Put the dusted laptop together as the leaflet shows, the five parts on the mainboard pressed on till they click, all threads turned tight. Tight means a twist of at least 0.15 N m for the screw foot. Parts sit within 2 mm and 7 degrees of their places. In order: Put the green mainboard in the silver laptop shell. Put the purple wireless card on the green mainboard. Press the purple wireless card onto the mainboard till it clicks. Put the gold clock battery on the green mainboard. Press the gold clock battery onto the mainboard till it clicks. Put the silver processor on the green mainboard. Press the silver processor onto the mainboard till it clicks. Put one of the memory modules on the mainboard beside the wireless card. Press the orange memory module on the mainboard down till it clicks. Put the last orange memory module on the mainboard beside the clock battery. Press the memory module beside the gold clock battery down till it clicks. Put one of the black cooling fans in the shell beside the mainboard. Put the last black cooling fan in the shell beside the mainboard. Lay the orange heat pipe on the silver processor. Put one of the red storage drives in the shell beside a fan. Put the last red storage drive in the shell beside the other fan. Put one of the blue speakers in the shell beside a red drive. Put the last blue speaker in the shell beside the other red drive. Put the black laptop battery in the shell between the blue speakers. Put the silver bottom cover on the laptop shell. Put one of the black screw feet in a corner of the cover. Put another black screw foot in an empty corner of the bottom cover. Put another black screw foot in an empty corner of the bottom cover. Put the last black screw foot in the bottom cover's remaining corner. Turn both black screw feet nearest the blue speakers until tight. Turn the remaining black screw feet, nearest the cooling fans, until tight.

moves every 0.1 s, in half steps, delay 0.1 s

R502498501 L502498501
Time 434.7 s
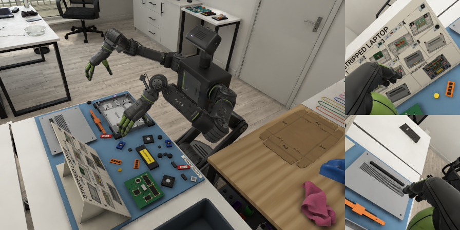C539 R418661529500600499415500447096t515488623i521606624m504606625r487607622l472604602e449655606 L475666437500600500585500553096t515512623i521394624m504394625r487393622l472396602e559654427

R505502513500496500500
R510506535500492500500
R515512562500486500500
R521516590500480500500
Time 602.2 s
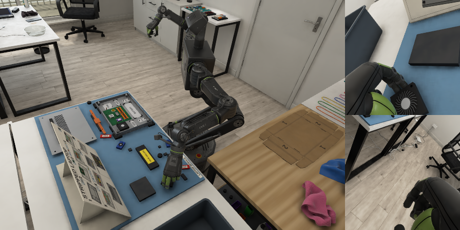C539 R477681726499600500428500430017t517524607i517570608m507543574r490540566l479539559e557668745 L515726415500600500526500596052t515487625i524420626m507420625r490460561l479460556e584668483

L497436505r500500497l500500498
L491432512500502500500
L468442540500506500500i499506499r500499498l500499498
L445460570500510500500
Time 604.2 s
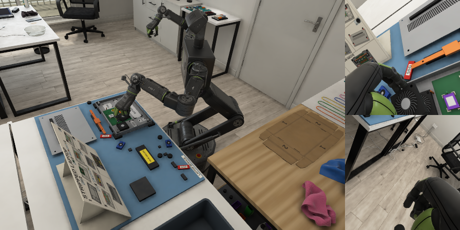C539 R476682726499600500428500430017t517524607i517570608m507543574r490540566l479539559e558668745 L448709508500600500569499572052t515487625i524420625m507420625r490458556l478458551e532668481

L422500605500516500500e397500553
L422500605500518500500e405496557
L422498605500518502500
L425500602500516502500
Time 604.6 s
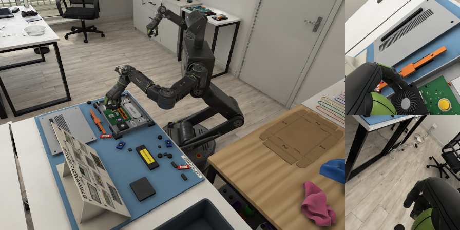C539 R476682726499600500428500430017t517524607i517570608m507543574r490540566l479539559e557669745 L431709531501600500578499563052t515487625i524420625m507420625r490458556l478458551e509667492

L433518590500514502500
L447538572500512500500
L471548542
L489544515502502501500
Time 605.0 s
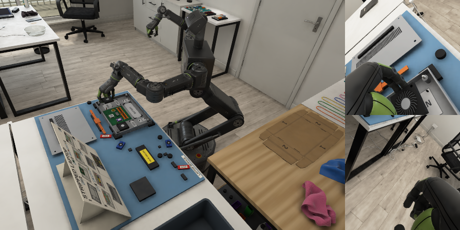C539 R476682727499600500428500430017t517524607i517570608m507543574r490540566l479539559e557669745 L417716550501600499584499555052t515487625i524420625m507420625r490458556l478458551e492670508

L500526500
L501506496500500502500
hold
hold
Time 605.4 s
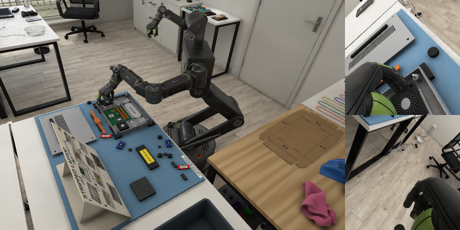C539 R476682726499600500428500430017t517524607i517570608m507543574r490540566l479539559e557669745 L417719550501600500584499555052t515487625i524420625m507420625r490458556l478458551e492672508

hold
hold
L503500497
L505500497
hold
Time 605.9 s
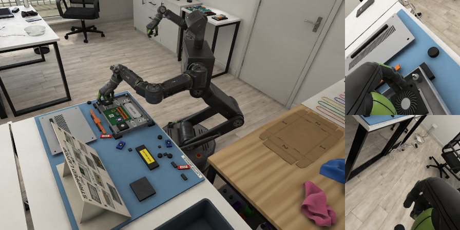C539 R476682726499600500428500430017t517524607i517570608m507543574r490540566l479539559e557669745 L417719550501600500584499555052t515487625i524420625m507420625r490458556l478458551e493672508

hold
L501498498
hold
L501500498
L500508498
L500514498
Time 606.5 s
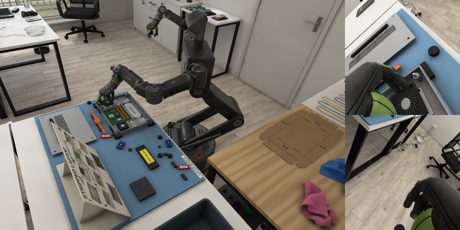C539 R476682726499600500428500430017t517524607i517570608m507543574r490540566l479539559e557669745 L418720550501600500584499555052t515487625i524420625m507420625r490458556l478458551e493672508

L500514498
L500510498
Le500496500
hold
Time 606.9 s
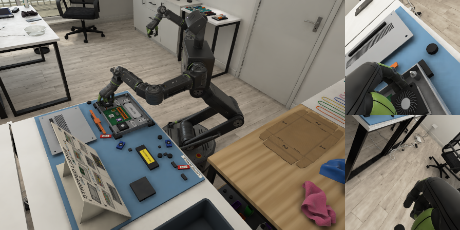C539 R476682726499600500428500430017t517524607i517570608m507543574r490540566l479539559e557669745 L417723550501600500584499555052t515487625i524420625m507420625r490458556l478458551e493674508

L501498498
hold
L501500498499498502500
L502506500
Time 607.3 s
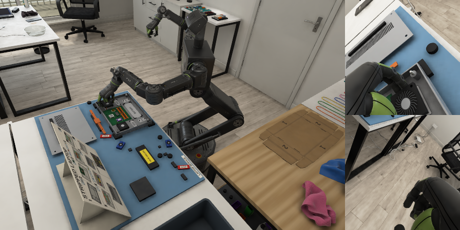C539 R476682726499600500428500430017t517524607i517570608m507543574r490540566l479539559e557668745 L417723550500600500584500555052t515487625i524420625m507420625r490458556l478458551e493673508

L502512500
L502514500
L501512498
L500506498
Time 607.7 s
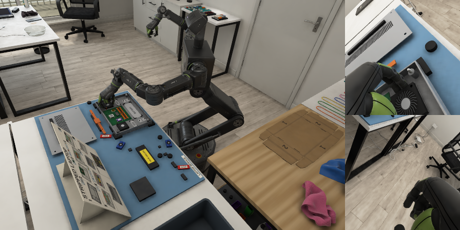C539 R476682726499600500428500430017t517524607i517570608m507543574r490540566l479539559e557668745 L417726550500600500583501555052t515487625i524420625m507420625r490458556l478458551e493674508

hold
hold
Lt501489499i500505500m499505500r500499500
Lt500496500i500502500m500502500
Lt500501500i500499500m500499500r500501500
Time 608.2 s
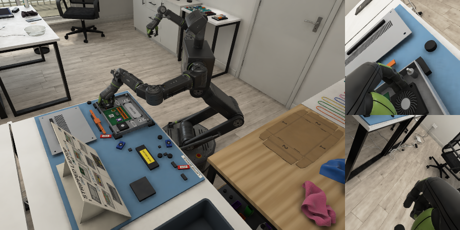C539 R476682726499600500428499430017t517524607i517570608m507543574r490540566l479539559e557668745 L417726550500600500583500555052t515487625i524420625m506420625r490458556l478458551e493675508

Lt500503500i500497500m500497500r500501500
Lt500504500i500496500m500496500
hold
hold
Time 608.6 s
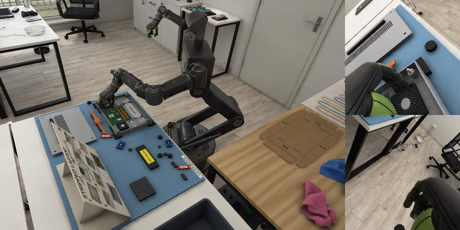C539 R476682726499600500428500430017t517524607i517570608m507543574r490540566l479539559e557668745 L417726550500600500583500555056t515489625i524418625m506418625r490458556l478458551e493675508

Lt500503500
L502500500
L502490500t500503500
L502476500m500499500
L501458498t501500500r500501502l500501501
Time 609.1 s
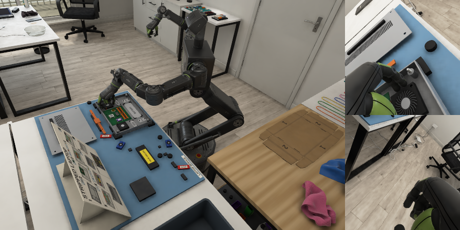C539 R476682726499600500428500430017t517524607i517570608m507543574r490540566l479539559e557668745 L417725550500600500583500555061t515492625i524416625m506416625r490458556l478458551e493674508

L501448498t500499500r500501506l500502505
L502452500r500501506l500501504
L502464500t500499500l501502504
L500480500t500499500r500500502l501501504
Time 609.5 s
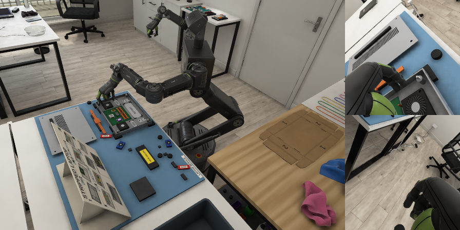C539 R476682726499600500428500430017t517524607i517570608m507543574r490540566l479539559e557668745 L417716550499600499583501555061t515492625i524416625m506415625r490459561l478460554e493671508

Lr500500502l501501504
L501498498r500500502l500499503
Lr500500502l500500501
L501498496t500497500i500504500m500504500r500500502l500500501
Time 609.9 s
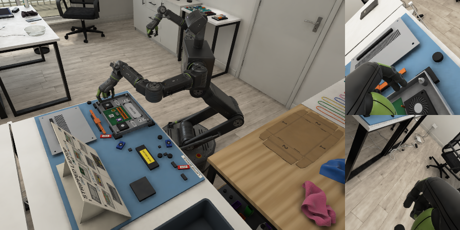C539 R476682726499600500428500430017t517524607i517570608m507543574r490540566l479539559e557668745 L417713550500600499583501555061t515491625i524416625m506415625r490459564l479461559e492670508

L498498482t500489500i500511500m500512500e504490493
L493498461t500489500
L490496432t500497500i500501500m500501500
L487494409t500500499i500503500m500502500
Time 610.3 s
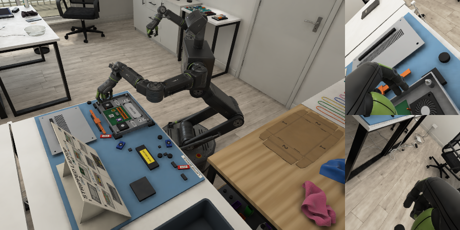C539 R476682727499600500428500430017t517524607i517570608m507543574r490540566l479539559e557669745 L416713542500600499583501555041t515482625i524425626m506425625r490459566l479461560e495669504

L483494393t500499500m500502500
L481496385t500492499i499507499m500507499r500500498l500499498
L483510393t500499500i500501500m500501500r500501500l500499500e525504476
L488530412t500498500r500500501e522506480
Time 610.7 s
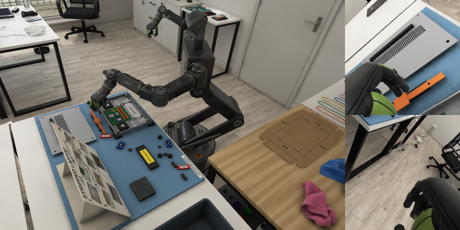C539 R476682726499600500428499430017t517524607i517570608m507543574r490540566l479539559e557669745 L412712521500600500583500555035t515479624i524429625m506428625r490459565l479461559e501669499

L493540444l500500501
L496536474i500499500
L499524494
hold
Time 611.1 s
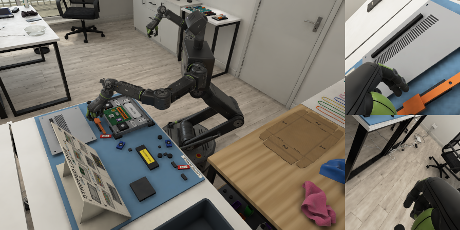C539 R476682726499600500428500430017t517524607i517570608m507543574r490540566l479539559e557669745 L410720511500600500583500555037t515479624i524427625m506427625r490460566l478460560e503671497

L502500500
hold
hold
L500506500
L500518500502500500500
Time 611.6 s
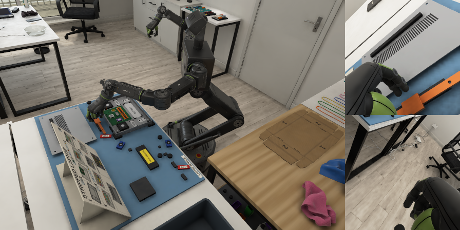C539 R476682726499600500428500430017t517524607i517570608m507543574r490540566l479539559e557669745 L410721511500600500583501555037t515479624i524427625m506427625r490459566l478460560e503672496

L502522500
L501518498
L501512498
hold
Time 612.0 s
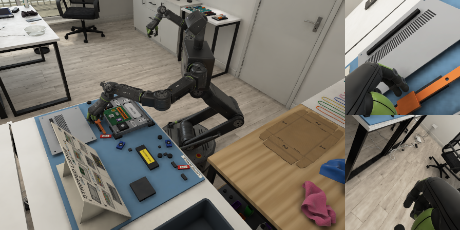C539 R476682726499600500428500430017t517524607i517570608m507543574r490540566l479539559e557669745 L410725511500600500583500555037t515479624i524427625m506427625r490459566l478460560e503674497

hold
L500498500
Lt500497500i500504500m500504500
Lt500495500i500505500m500505500
Li500505500m500505500
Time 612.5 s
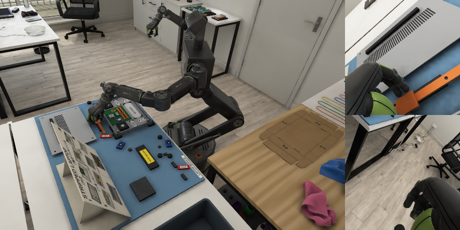C539 R476682726499600500428500430017t517524607i517570608m507543574r490540566l479539559e557669745 L410726511500600500583500555034t515478624i524429625m506428625r490459566l478460560e503674497

Lt500496500i500505500m500505500
Lt500501500i500505500m500505500
Lt500499500i500501500m500501500
Lt500492498i499502499m500502499r500500498l501500499
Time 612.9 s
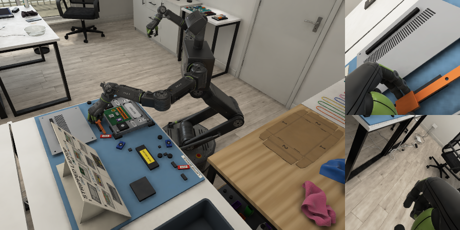C539 R476682726499600500428500430017t517524607i517570608m507543574r490540566l479539559e557669745 L410726511500600500583500555028t515477625i524434626m506434626r490459566l478460560e503674497

Lt501485497i499504499m500503498r500500497l501500497
Lt501484496i499506498m499506497
L502492500i499507498r500500497
L502482500i499508498m499508498r500500497l500500498
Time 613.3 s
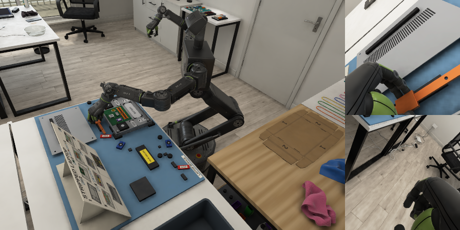C539 R476682726499600500428500430017t517524607i517570608m507543574r490540566l479539559e557669745 L410726511500600500583500555026t515473624i524433625m506433625r490460564l479460557e503674497

L500464498l500500498
L502448500r500500497l500500498
L524440515l500499498
L551442533m500507497r500500497l500499498
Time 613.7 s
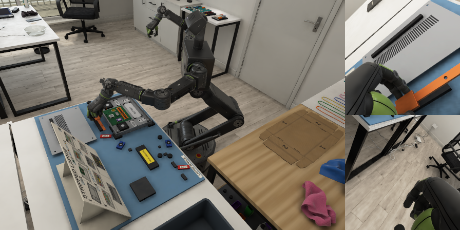C539 R476682726499600500428500430017t517524607i517570608m507543574r490540566l479539559e557669745 L411718512500600500583500555025t515473624i523433625m506433626r491460560l479460555e503672496

L574470546e535484473
L585502554r499499498l500499498e539494472
L565528540
L536542520
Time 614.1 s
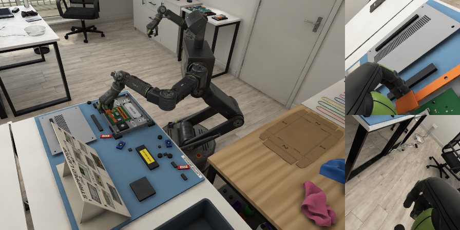C539 R476682726499600500428500430017t517524607i517570608m507543574r490540566l479539559e557669745 L426713522499600500583501555025t515474624i523433625m506433625r490459558l478459552e510669491

L514532507r500499499l500499499
hold
hold
Lr500499499
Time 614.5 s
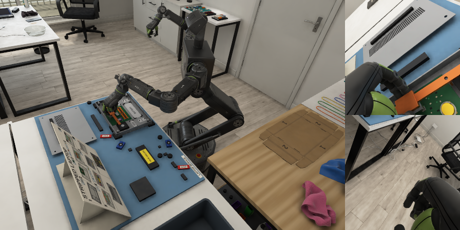C539 R476682726499600500428500430017t517524607i517570608m507543574r490540566l479539559e557669745 L429719524500600500583500555025t515474624i523433625m506433625r490458557l478458551e512671490

hold
hold
L500500500
hold
L500500500
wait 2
L498506499
L498512500
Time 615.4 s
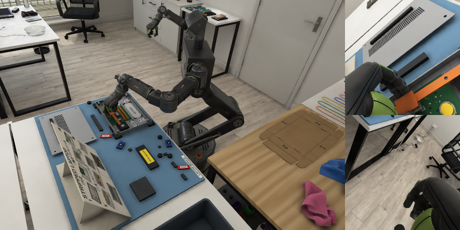C539 R476682726499600500428500430017t517524607i517570608m507543574r490540566l479539559e557669745 L429719524500600500583500555025t515474624i523433625m506433625r490458556l478458551e512671490

L500510500
hold
hold
hold
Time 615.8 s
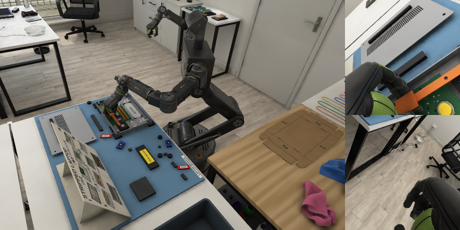C539 R476682726499600500428500430017t517524607i517570608m507543574r490540566l479539559e557669745 L429721524500600500583500555025t515474624i523433625m506433625r490458556l478458551e512672490

L500502498500502498500
L500506498
L500508498
L500510498
L500510500
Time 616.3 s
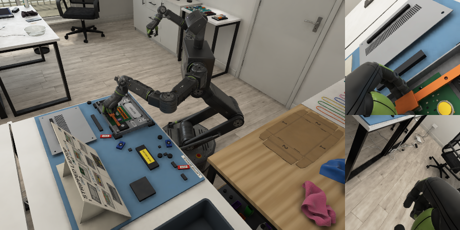C539 R476682726499600500428500430017t517524607i517570608m507543574r490540566l479539559e557669745 L428722524501600500584499555025t515474624i523433625m506433625r490458556l478458551e511672491

L502508500
L502504500
hold
L500502498500500500500
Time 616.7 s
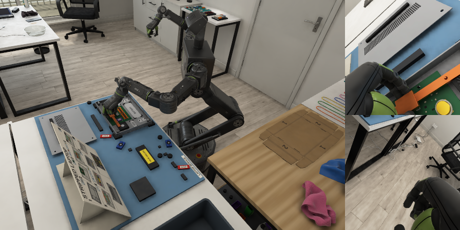C539 R476682726499600500428499430017t517524607i517570608m507543574r490540566l479539559e557669745 L429724524500600500584500555025t515474624i523434625m506434625r490458556l478458551e511673491

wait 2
Lt500489498i500506499m500505499
Lt500496499i500502499m500502499
Lt500501500i500499500m500499500
Lt500503500i500497500m500497500
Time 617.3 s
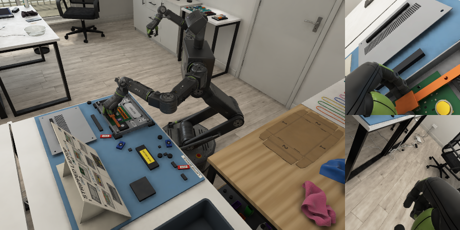C539 R476682726499600500428499430017t517524607i517570608m507543574r490540566l479539559e557669745 L429724524500600500584500555026t515475624i524433625m506434625r490458556l478458551e511673491

Lt500503500i500497500m500496500
hold
Lt500503500
Lt500504500m500496500
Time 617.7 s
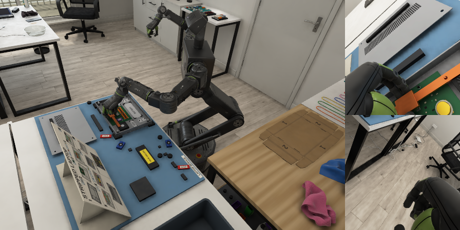C539 R476682726499600500428499430017t517524607i517570608m507543574r490540566l479539559e557669745 L429724524500600500584500555029t515475624i524430625m506432625r490458556l478458551e511673491

L500498498m500496501
L500480498t500505500m500496501
L500458498m500497501
L502448500t500501500i500499500m500499500r500501502l500501502
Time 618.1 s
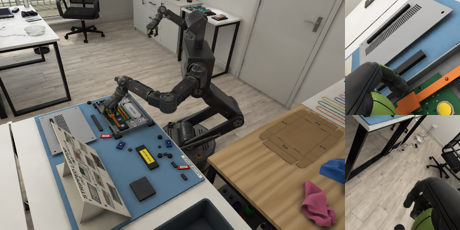C539 R476682726499600500428500430017t517524607i517570608m507543574r490540566l479539559e557669745 L428721524500600500584500555035t515479624i524430625m506428625r490458556l478458551e511673491

L502454500t500498500m500501500r500501504l500501503
L500472500m500501500r500503505l501502505
L500490498r500501506l500501503
Lr500500504l501502504
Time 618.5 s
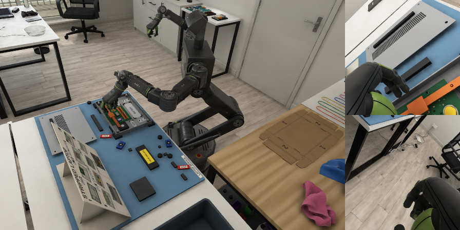C539 R476682726499600500428500430017t517524607i517570608m507543574r490540566l479539559e557669745 L428713524500600500584500555034t515478624i524429625m506429625r490460561l478460556e511670491

Lr500499503
Lr500500501l500500501
Lt500504501i499495501m500504498r500501501
Lt500514502i497483502m499517487l500499500
Lt500526501i494473500m499526469r500500501
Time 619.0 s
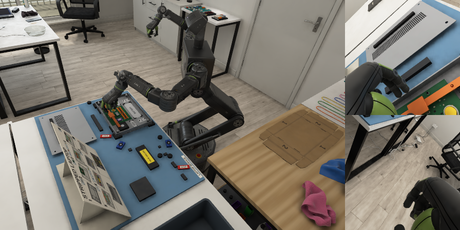C539 R476682726499600500428500430017t517524607i517570608m507543574r490540566l479539559e557669745 L428713524500600500584500555035t515478624i524428626m506429625r490460564l478460557e511670491

Lt500529498i493472497m500523460r500500501l500500501
Lt500522497i494482496m501510468r500500501l501501502
Lm501502480r500500501
Li499497499m501500491
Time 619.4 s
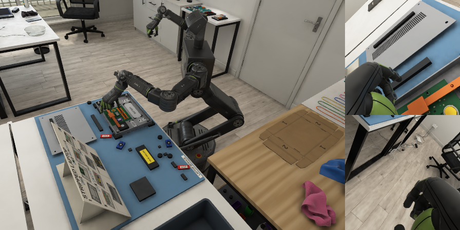C539 R476682726499600500428500430017t517524607i517570608m507543574r490540566l479539559e557669745 L428713524500600500584500555066t515508624i516397624m506457584r490460565l478460558e511670491

Lm500500495
hold
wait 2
L503498497t500499501i500502501
L519498485500496500500t500488501i499518499
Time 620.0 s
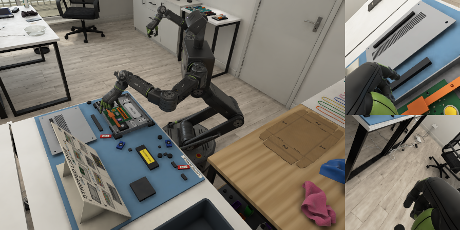C539 R476682726499600500428500430017t517524607i517570608m507543574r490540566l479539559e557669745 L428713524500600500584500555073t515513623i515394623m506456575r490460566l479461559e511670491

L538500469500488500500
L564500448500480500500t500486501i500514495e558490466
L585498433500476500500i501513484
L597498422500472500500t500496498i501511485
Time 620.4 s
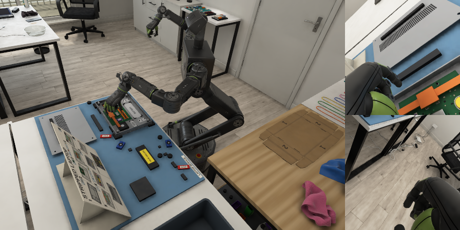C539 R476682726499600500428500430017t517524607i517570608m507543574r490540566l479539559e557669745 L436713518500600500579500561050t515500626i515412622m506456575r490460566l479461559e518669486

L600502419500470500500t501494494i502510489
L602500419500470500500t501489486i501509497
L602500417500470500500t501489484i501505500
L602500419501470498500t500490487i500505500
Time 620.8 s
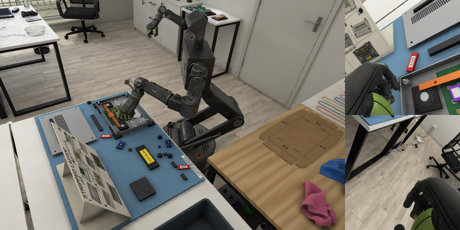C539 R476682726499600500428499430017t517524607i517570608m507543574r490540566l479539559e557668745 L458713500499600500564501577034t516490619i517426608m506456575r490460566l479461559e540669479

L602500419501470498500t500491494i500502500
L600500419500470498500i500501500
L600500419500470500500t500500499i501503499m500500499r500500499l500500499
L600500419500468500500t500501500i500501500r499500500l500500501e599500518
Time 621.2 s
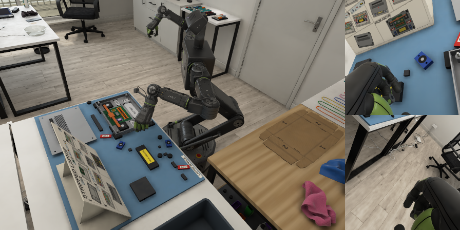C539 R477681726499600500428499430017t517524607i517570608m507543574r490540566l479539559e557668745 L480714482500600500545500589020t516478607i517431608m506456575r490460566l479461559e564667478

L600500419500468498500t501499500l500500501
L600500417500470498500i500499500l500500501
L600500417500470500500t500499500m500500501
L600498419500470500500t500498500i500499500r501500500e572502535
